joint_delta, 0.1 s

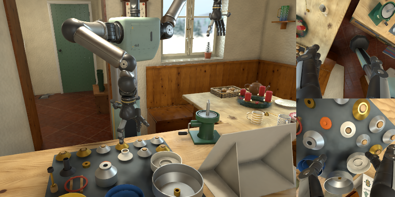R joints 99 54 -125 91 -62 6 20, 528 -393 165, 0 1 -100, -28 96 1, 102, tips 0 -61 145, 23 101 130, 0 59 147, -23 101 131. L joints 9 141 6 115 -78 52 -151, 364 428 566, 0 0 -100, 0 -100 0, 126, tips 0 76 145, 23 -74 147, 0 -74 147, -23 -74 147. Torso joints 921. Base. Camera 1231 -857 607, -74 60 -31, 63 77 -2

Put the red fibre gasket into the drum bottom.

R470540513449504505396501t500500500i500502498m500500500r500503497 L500502501498499502499500 B500500500
